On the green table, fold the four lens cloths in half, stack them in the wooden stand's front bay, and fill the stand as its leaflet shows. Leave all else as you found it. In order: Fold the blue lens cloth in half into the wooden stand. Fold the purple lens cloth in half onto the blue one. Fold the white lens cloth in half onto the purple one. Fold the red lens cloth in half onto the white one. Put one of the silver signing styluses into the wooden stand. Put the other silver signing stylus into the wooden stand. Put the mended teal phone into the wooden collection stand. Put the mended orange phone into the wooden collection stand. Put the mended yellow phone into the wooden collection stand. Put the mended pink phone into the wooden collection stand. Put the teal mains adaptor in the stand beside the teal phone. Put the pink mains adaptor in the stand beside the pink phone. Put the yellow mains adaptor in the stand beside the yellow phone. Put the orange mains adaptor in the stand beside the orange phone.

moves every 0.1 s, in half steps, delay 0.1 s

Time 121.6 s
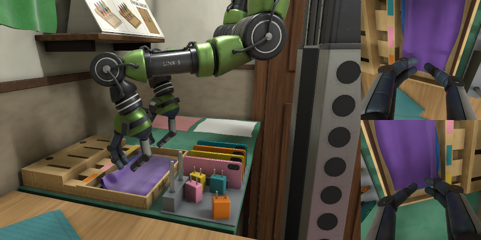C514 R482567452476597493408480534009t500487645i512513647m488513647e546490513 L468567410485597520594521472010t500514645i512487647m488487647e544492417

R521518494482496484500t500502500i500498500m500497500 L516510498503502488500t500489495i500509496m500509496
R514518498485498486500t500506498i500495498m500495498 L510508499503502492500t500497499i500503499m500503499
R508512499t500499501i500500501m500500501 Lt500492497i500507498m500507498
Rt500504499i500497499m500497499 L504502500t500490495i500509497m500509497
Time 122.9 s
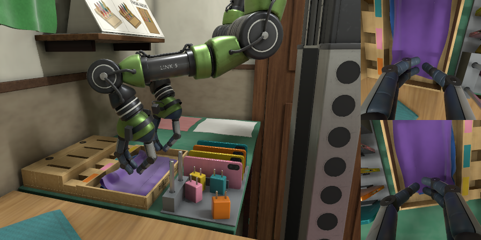C514 R485571450485597482406492534003t500489645i512510646m488510646e545490513 L471570410492597523595515471004t500511645i512490647m488490647e542492416

R496516504 L498518502
R495520506 L496522504
R494520503 L496524504
R494520503 L496524504
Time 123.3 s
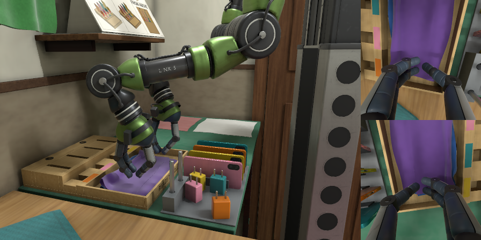C514 R484574451485597482406492534003t500489645i512510646m488510646e543489512 L470573410492597523595515471004t500511645i512490647m488490647e540491416

R494516503 L496520502
R496514504 L498514502
L500510502
hold
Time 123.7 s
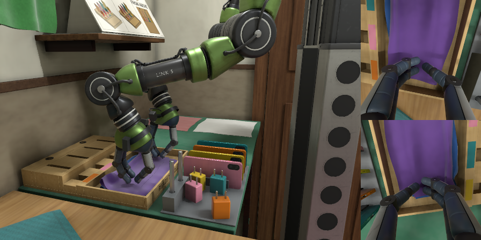C514 R483577451485597482406492534003t500489645i512510646m488510646e541488511 L469576410492597523595515471004t500511645i512490647m488490647e538491415

R502500502
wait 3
R502500502
hold
R502502500 L502500502
R504502500 L504500500
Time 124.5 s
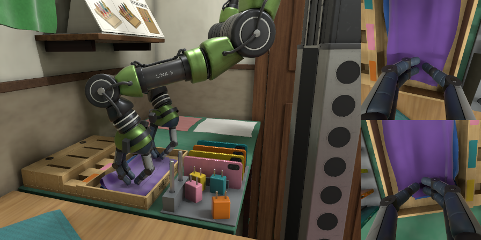C514 R483577451485597482406492534003t500489645i512510646m488510646e541488511 L469577410492597523595515471004t500511645i512490647m488490647e538491415

R508502497 L508500501
R512500497 L512500499
R515500496 L514500498
R517502496 L514500498
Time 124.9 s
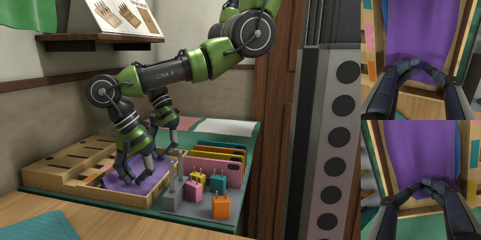C514 R484577451485597482406492534003t500489645i512510646m488510646e542488511 L470577410492597523595515471004t500511645i512490647m488490647e539491415

R517502496 L514500498
R517502496 L514500498
R517502496 L514500498
R517502496 L514500498
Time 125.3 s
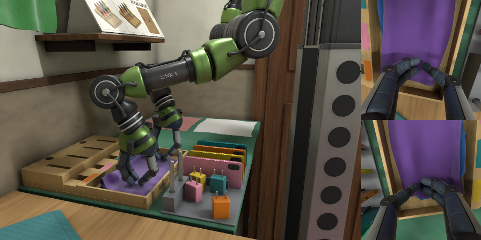C514 R486578450485597482406492534003t500489645i512510646m488510646e543489511 L472578409492597523595515471004t500511645i512490647m488490647e541492416

R517502496 L516500498
R517502496 L516502498
R517502496 L516502498
R515500496 L512500497
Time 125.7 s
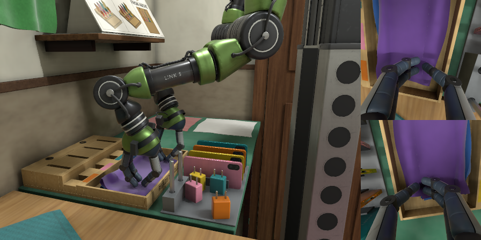C514 R488578449485597482406492534003t500489645i512510646m488510646e545489512 L475578409492597523595515471004t500511645i512490647m488490647e543492416

R510500497
Rm500499500
hold
hold
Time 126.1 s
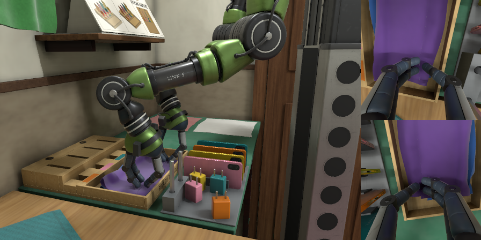C514 R490579448485597482406492534003t500489645i512510646m488510646e545489512 L476578408492597523595515471004t500511645i512490647m488490647e544492416

hold
R498498504498498496500t500504500i500495500m500495500 L500498502t500495500i500506500m500505500
R496496504497496490500 L496496504
R491496505496494483500t500505500m500495500 L493498505t500495500m500505500
R491498505494494481500t500505500i500495500m500495500 L491500505t500495500i500506500m500506500
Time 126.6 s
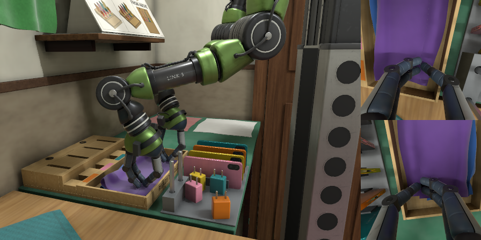C514 R489578448490598481405497532000t500493645i512506647m488506647e542488511 L475578409492597523595515471000t500507645i512495647m488494647e543492416

R494500503496496485500t500505500i500495500m500495500 L494502503t500495500i500505500m500505500
R498502502t500505500i500495500m500495500 Lt500497499i500504499m500503499
R502502502t500507497i500494498m500495498 L500502502t500487494i500511495m500510496
Rt500517491i500487493m500487494 Lt500478487i500519490m500517491
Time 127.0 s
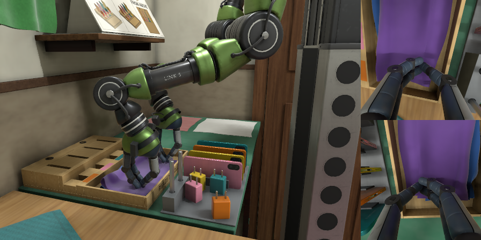C514 R488579449496598479405503531000t500495647i512503648m488503647e538487509 L474578409492597523595515471000t500505646i512497648m488497647e542492416

Rt500526484i500479488m500480489 Lt500472482i500523487m500522488
Rt500527482i500478487m500478487 Lt500474483i500522487
Rt500525483i500479488m500479488 Lm500521488
Rt500523485 Lt500479486
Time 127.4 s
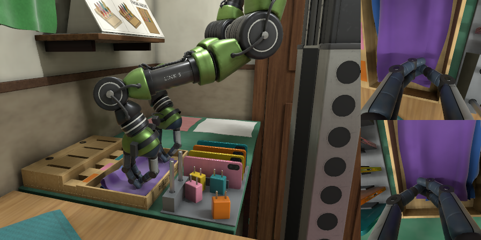C514 R488579449497598479405503531000t500501643i512500646m488500646e538487509 L474579409492597523595515471000t500499643i512501646m488500646e542492416

hold
R502500500 Lm500519489
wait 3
L502500502
R502502500
hold
R502500502
hold
R502500502
hold
hold
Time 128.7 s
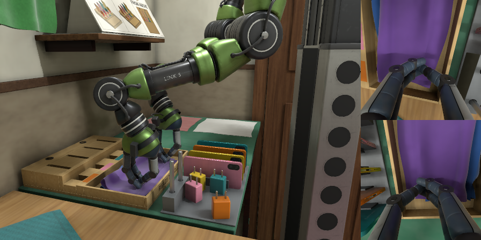C514 R488579449497598479405503531000t500501643i512500646m488499645e538486509 L474579409492597523595515471000t500499643i512501646m488500646e542492416

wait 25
R504500500 L504500500
R506500499 L508500499
R510500499 L512500499
R510500497 L514500498
R512500497 L514502498
R510500497 L512502497
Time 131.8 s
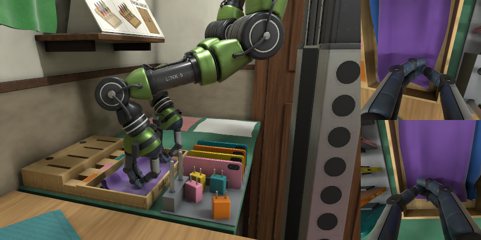C514 R489579448497598479405503531000t500501643i512500646m488499645e539487509 L475579409492597523595515471000t500499643i512501646m488500646e543492416

R510500497 L512502497
R510500497 L514502498
R512500497 L514502498
R512500497 L516502498
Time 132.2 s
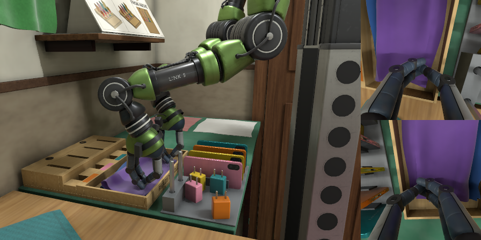C514 R490579448497598479405503531000t500501643i512500646m488499645e540487509 L477579408492597523594515471000t500499643i512501646m488500646e545492416

R510500497 L514502498
hold
hold
hold
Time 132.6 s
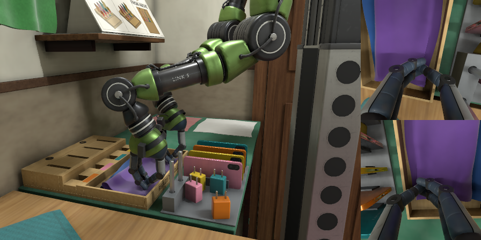C514 R492579447497598479405503531000t500501643i512500646m488499645e540487509 L478579408492597523595515471000t500499643i512501646m488500646e546493416

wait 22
R502494500502502502500 L502494500
R502488502504502504500t500519487i500483490m500483490 L500488500500500504500t500481487i500517490m500517490
R502478504507504509500t500519488m500484491 L498478500499498508500t500481488
R501470508511504513500t500520487m500483490 L494470501499498512500t500480487
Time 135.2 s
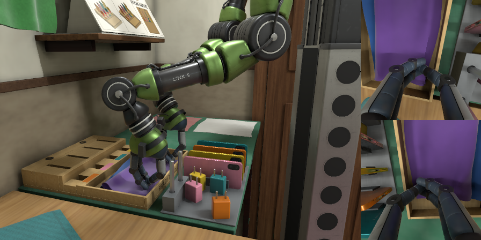C514 R492578447495598480405502531000t500501643i512500646m488499645e542488510 L478578407491597523594516471000t500499643i512501646m488500646e548493416

R500462514514504518500t500513492i500489494m500489494 L493462505498496516500t500487491i500511493m500511493
R500458522518504520500t500502498i500498498m500499498 L491456509498496518500t500498498i500501498m500502498
R496454534520502524500t500486502i500512501m500513501 L492454517496494522500t500514502i500487501m500488501
R493452546521500526500t500492502i500506501m500507501 L491452527493492525500t500509502i500492501m500493501
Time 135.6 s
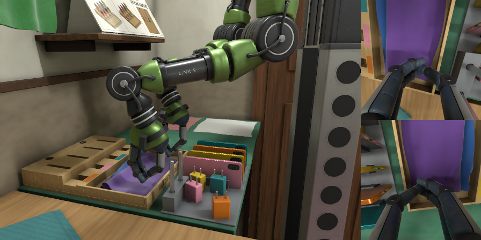C514 R491573450486598489406490533000t500499644i512502646m488501646e549491513 L477572408482596522593523473000t500501643i512499646m488498646e554494418

R491452561525498529500t500485502i500514501m500514501 L495454544493490527500t500516502i500485501m500486501
R492452574525496531500t500493501i500506501m500506501 L498454556491490529500t500507502i500493501m500494501
R493456586525494529500t500488500i500512500m500512500 L503458567491490529500t500512500i500488500m500488500
R494460592523492527500t500496500i500504500m500504500 L506462573493488527500t500504500i500495500m500496500
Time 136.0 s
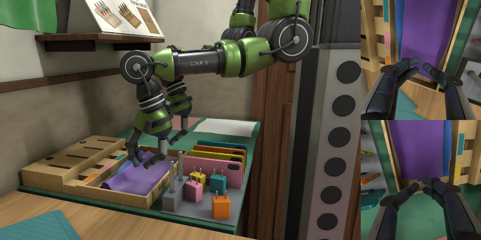C514 R489565460470595501409471529009t500486645i512512647m488512646e557493520 L475565415467593516590536476010t500514645i512487647m488487647e564494419

R494468596520492522500t500491500i500510500m500510500 L510470576496488522500t500509500i500491500m500491500
R496478596514490518500t500497500i500504500m500504500 L514478578498490516500t500503500i500496500m500496500
R498488596509490511500t500492500i500508500m500508500 L520486577499490510500t500507500i500493500m500492500
R502494595507488507500t500496500i500504500m500503500 L524494577502490504500t500504500i500496500m500496500
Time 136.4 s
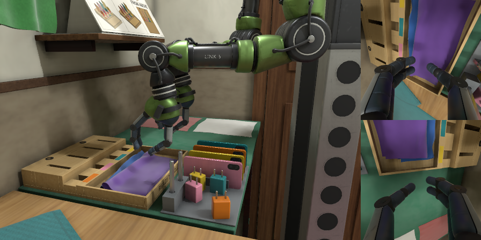C514 R488560475459591508412458521024t500479645i512520647m488521647e565494527 L476560427456589510587545480025t500522645i512479647m488479647e572494418

R504498597506488505500t500493500i500507500m500506500 L528496579502490502500t500507500i500494500m500494500
R508498597504488502500t500496500i500504500 L529498582502490500500t500504500
R509500600502488502500t500494500i500506500m500506500 L533498588502490500500t500505500i500494500m500494500
R509500600502488500500t500497500 L534500592504488498500i500496500m500496500
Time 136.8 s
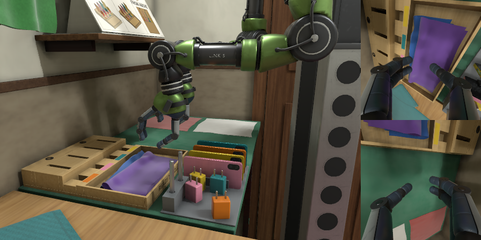C514 R488560491456590507411456514037t500472645i512527647m488526647e573494532 L480560439454588508587547486037t500528645i512474647m488474647e574493416

R509500602502486500500t500495500i500505500m500505500 L536500596504486498500t500505500i500495500m500495500
R511500606504486500500m500504500 L537500601502486498500
R514500608504484500500t500496500i500504500m500504500 L539500607502486498500t500504500i500496500m500496500
R514500610504484500500t500496500i500504500m500504500 L540500611502486496500t500504500i500496500m500496500
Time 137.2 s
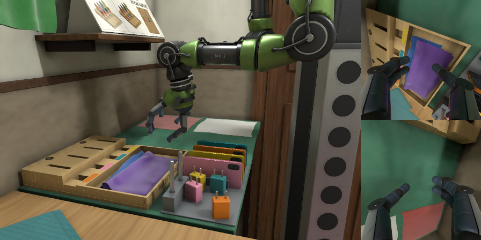C514 R489560507456590504411456507047t500467645i512531647m488531647e581493533 L486560455454589505588546493047t500533645i512469647m488469647e572494414

R516500610502484500500t500496500i500504500m500504500 L544500615502484496500t500504500i500496500m500496500
R518500613502484498500t500496500i500504500m500504500 L545500620500484496500t500504500i500496500m500496500
R520502615502484498500 L549502624500482496500i500497500m500497500
R521502619502482498500t500497500i500504500m500504500 L550502628501482494500t500503500i500496500m500496500
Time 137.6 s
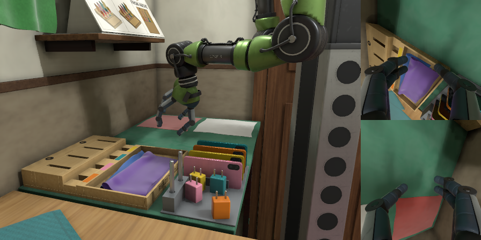C514 R492560525456590500410456498055t500463645i512536647m488535647e586492530 L493560474455589501589545501055t500537645i512464647m488464647e565494417

R521502621500482498500 L554502633501480494500
R523502621500482496500t500497500i500503500m500503500 L556502635501480494500t500503500i500497500m500497500
R524502615500484496500 L554502631501482494500
R523502605500484496500 L552502618501484494500
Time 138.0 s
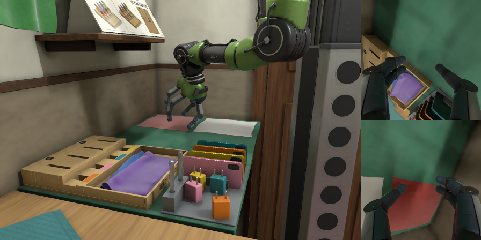C514 R495560544458591495410458489061t500460645i512539647m488539647e586492525 L501561495457590495590543511061t500540645i512461647m488461647e557494427

R519502585500486496500m500501500 L542500597501486494500i500499500m500499500
R515500564500490496500 L532500572500488496500
R510500539 L521498545
hold
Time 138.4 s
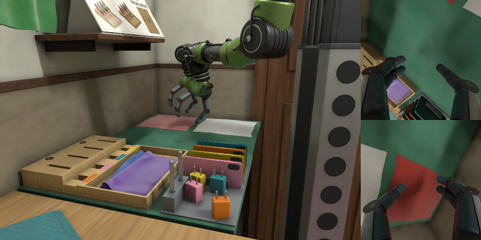C514 R498561558460591491410459482063t500459645i512539647m488539647e582493523 L508561510460591491590541518063t500541645i512460647m488460647e554492436

hold
hold
hold
hold
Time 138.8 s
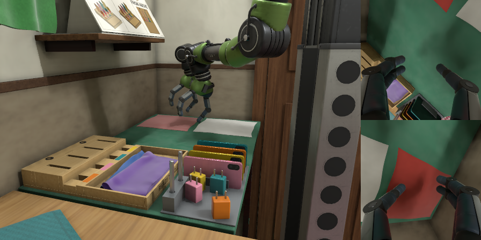C514 R499561560461592492410460482063t500459645i512539647m488539647e582493523 L509561512461592491590540519063t500541645i512460647m488460647e553492437

hold
L500500498
R500498496 L500500496
hold
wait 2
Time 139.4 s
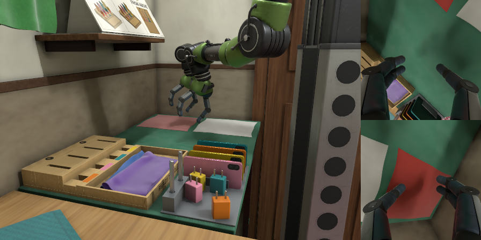C514 R498561559461592492410460482063t500459645i512539647m488539647e582493523 L508561512461592492590540519063t500541645i512460647m488460647e553492437

R502498498
hold
B500500499
B499501492
B498503480
B497506465
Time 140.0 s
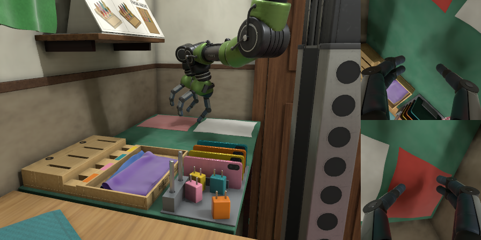C514 R501561561461592493410460485063t500459645i512539647m488539647e584493523 L510561513460592493590540516063t500541645i512460647m488460647e553492437

L502498496 B496508452
B495510442
B494511434
B493511429
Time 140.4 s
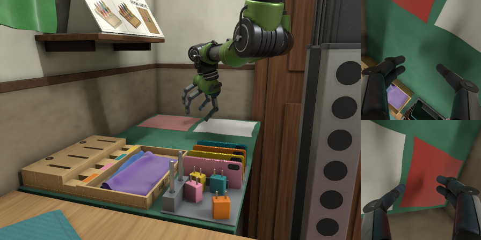C514 R519561570460592500408460500063t500459645i512539647m488539647e594493518 L519561521460592500592540501063t500541645i512460647m488460647e549492439

B493512428
B494512429
B495511433
B495509441
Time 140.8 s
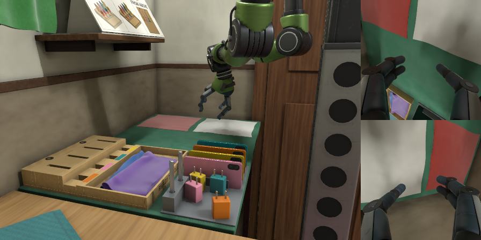C514 R544561577461591508411460520063t500459645i512539647m488539647e605493510 L533561529460591508589540481063t500541645i512460647m488460647e545492442

B496508452
B497506465
B498503479
hold
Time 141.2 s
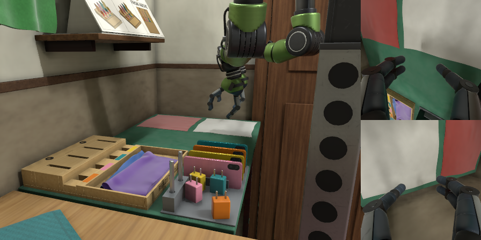C514 R557561578462592513413460529063t500459645i512539647m488539647e611493505 L541561532462591513587540471063t500541645i512460647m488460647e543492444

hold
hold
hold
hold
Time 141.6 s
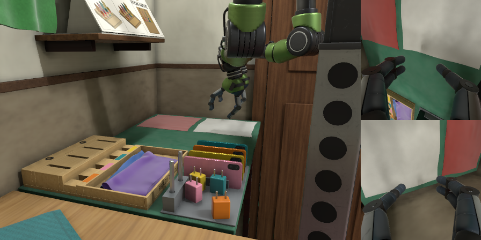C514 R557561578462592513413460530063t500459645i512539647m488539647e611493505 L541561532462592513587540471063t500541645i512460647m488460647e543492444

hold
R502504500498500496500 L500504500498500496500
R502510504499500492500 L500512504499500492500
R501520508496500485500 L499520512496500485500
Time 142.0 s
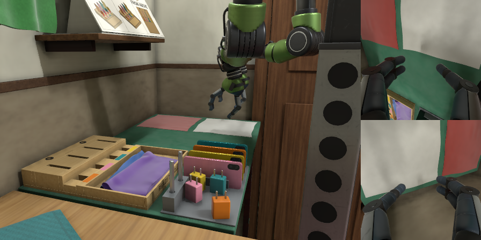C514 R557562578463592512413461530063t500459645i512539647m488539647e610493506 L541562532463592512588539471063t500541645i512460647m488460647e542492445

R501530512494500481500 L500530516494500481500
R500536514492500477500 L498536518492500477500
R502542514493500473500 L498542516493500473500
R501542512491500473500 L498544514493500473500
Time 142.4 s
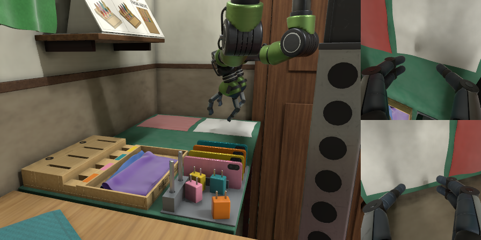C514 R557567581475596509409473531063t500459645i512539647m488540647e606494513 L541567535474596508591527470063t500541645i512460647m488460647e541490451

R501542508491500473500 L499544510493500473500
R499542506493500475500 L497542506493500475500
R498542504493500475500 L498542504493500475500
R498538502494500479500 L498538502492500477500
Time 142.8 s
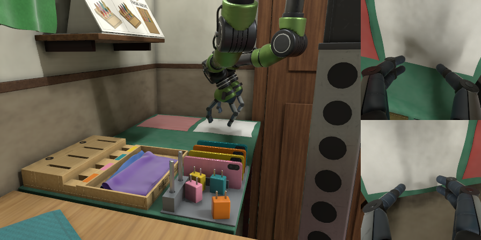C514 R557575582489599504406488532063t500459645i512539647m488540647e599494521 L541575537489599504594512469063t500541645i512460647m488460647e538488459

R498534500494500481500 L498534500494500481500
R500528498496500485500 L498528500496500485500
R500520498497498490500 L500520498497500490500
R500514498497500494500 L500514498
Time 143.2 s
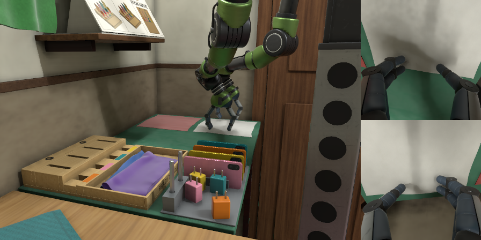C514 R557580582498600501405498532063t500459645i512539647m488540647e595493526 L541580537498600501595502468063t500541645i512460647m488460647e536485466

R500508498498500496500 L500508496498500496500
L500504498
hold
hold
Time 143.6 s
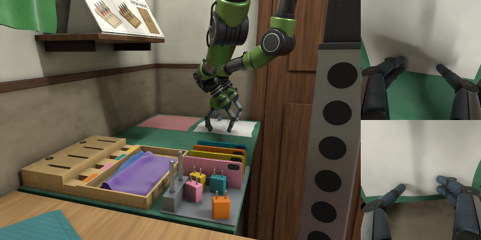C514 R557581582500600500405500532063t500459645i512539647m488540647e594493527 L541581537500600500595500468063t500541645i512460647m488460647e535484468

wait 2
R500500498 L500502496
R500502498
R500504498
R500504498 L500502498
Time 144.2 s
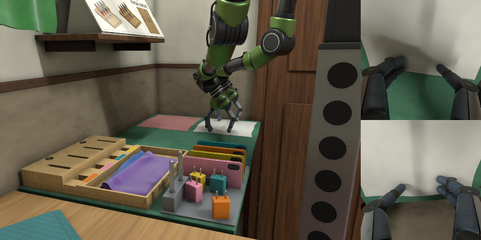C514 R557582582500600500405500532063t500459645i512539647m488540647e593493528 L541582537500600500595500468063t500541645i512460647m488460647e535484468

R500504496 L500504498
R500504496i500501500
Rm500501500
Rt500504500i500496500m500496500 Lt500496500i500504500m500504500
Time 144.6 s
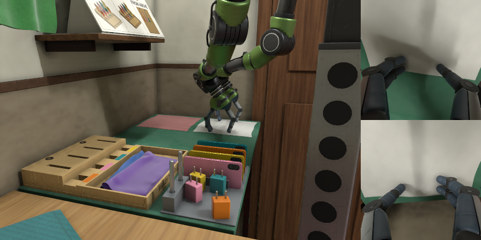C514 R557582582500600500405499532063t500459645i512539647m488540646e593493528 L541582537499600500595501468063t500541645i512461647m488460646e535483468

R500504498t500505500i500495500m500495500 Lt500495500i500505500m500505500
hold
Rt500505500i500495500m500495500 Lt500495500i500505500m500505500
Rt500505500i500495500m500495500 L502504496t500495500i500505500m500505500
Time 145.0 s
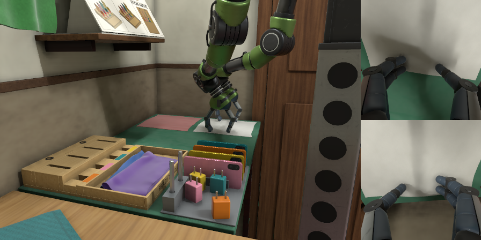C514 R557582583500600500405499532059t500461645i512538647m488537647e593493528 L541582537499600500595501468058t500538645i512462647m488462647e535483468

Lt500495500
Rt500505500i500495500m500495500 Lt500495500i500501500m500501500
Rt500505500i500495500m500495500 L502502496t500495500i500499500
Rm500495500 Lt500495500
Rt500500499i500495500m500495500 L500504496t500495500m500501500
Rt500499500i500499500m500495500 Lt500495500m500501500
Rm500495500 Lt500495500
Rm500495500 Lt500490498i500508499m500508499
Lt500479494i500517497m500517497
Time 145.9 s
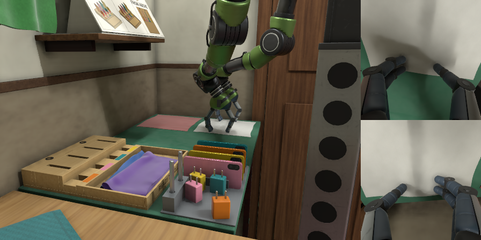C514 R557582583499600500405499532055t500462645i512536647m488534647e593493528 L541582537500600500595500468055t500534646i512462647m488461647e535483468

Rm500495500 L500502496t500471489i500524495m500524495
L502502496t500475491i500523495m500523495
Rm500495500 Lt500483494i500518496m500518496
Ri500501500m500499500 L502502498t500490497i500513497m500513497
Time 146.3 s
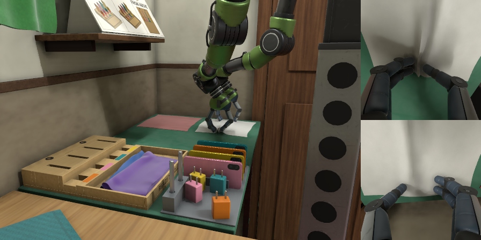C514 R557582583499600500405499532055t500462645i512535647m488533647e593493528 L541582537500600500595500468004t500505636i512485642m488484642e535483468

Rt500511498i500492498m500491498 Lt500492499i500511498m500510498
R504504496t500521495i500483497m500483496 L500502498t500492498m500509498
Rt500529491i500477495m500476494 L500502498t500491498i500510498m500509498
R502502496t500525492i500479495m500477494 L500504498t500490496i500510496m500511497
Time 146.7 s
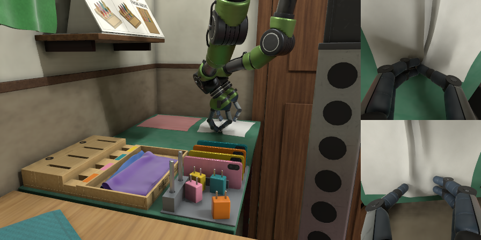C514 R557582582500600500405499532034t500475643i512526645m488525645e593493528 L541582537500600500595500468000t500501637i512491642m488490642e535483469

Rt500519493i500482495m500482495 Lt500490496i500511496
R500502498t500512497i500487497m500487497 Lt500489495i500512496m500512496
R500502498t500509498i500490498m500489498
R500504498t500508498i500491498m500489497 Lt500488494m500513495
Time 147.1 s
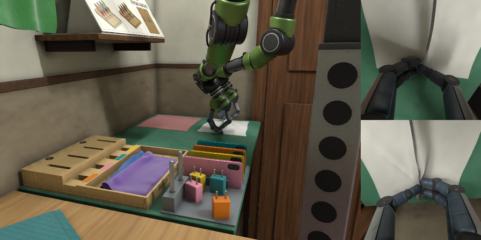C514 R557583582500600500405500532000t500494637i512508641m488508641e593493528 L541582537500600500595500468000t500500639i512492643m488491643e535483469

Rt500510497i500490498m500488497 L501502494i500513494
R502504496t500511496i500490497m500487496 Lm500513495
Ri500489496 Lt500487493
Rt500513494i500488495m500486495 L500504496
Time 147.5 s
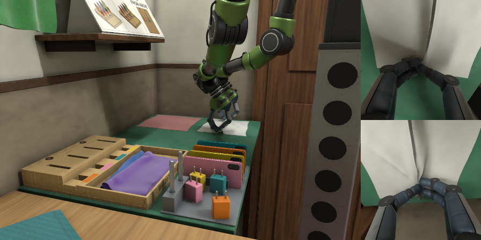C514 R557582583500600501405499532000t500494640i512506643m488506643e593493528 L541582537500600500595500468000t500500639i512492644m488491644e535483469

Li500514494m500514494
Ri500488495m500486494
Rt500514494
Rt500514493
Ri500487494m500485493
Rt500514493
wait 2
R502504496 L503502494
R502500496500500502500 L503500494502500502500
R502494496500500504500 L505494492502500504500t500486492
R502488496501500506500 L505488492501500506500m500514494
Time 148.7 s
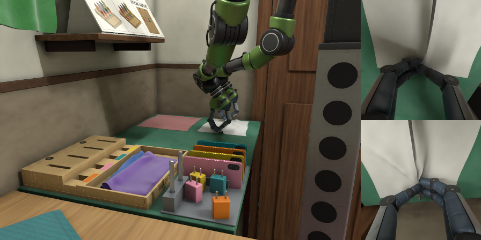C514 R557582583499600500405499532000t500495640i512506644m488506644e593493527 L541582537499600501595501468000t500500640i512492644m488491644e536484467

R502478498503500510500m500484493 L505478492503500510500
R502470498504500515500t500514492i500486494 L503470492504500515500m500514494
R500464496506500519500 L501464492508500519500i500515493
R499458494508500523500 L499458492508500523500m500512494
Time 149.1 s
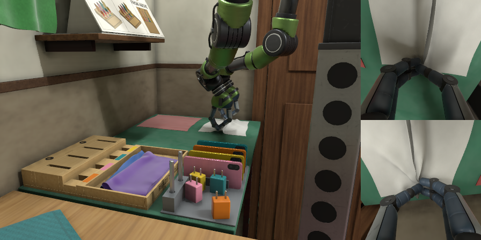C514 R557579583493600502405493532000t500495640i512506644m488505644e597494523 L541579537493600502595507468000t500498639i512492644m488494643e538487461

R499454492509500527500t500515492 L499456492509500527500
R497452492511500529500m500485492 L497452492511500529500i500515493
R497448492511500529500 L497448492511500529500t500487493
R495444489511500529500i500486493 L493444489509500529500
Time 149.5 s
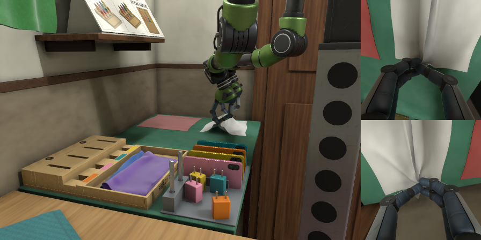C514 R556572582479597507408478531000t500495640i512505644m488505644e604494515 L541572536478597507592523469000t500498639i512492644m488494643e541490453

R491440487509500527500 L491440487509500529500i500515493
R488438483509500527500 L488438483509500527500t500487492i500516492m500513494
R484434480509500525500 L484436480509500525500
R482432478507500525500 L482434478508500523500
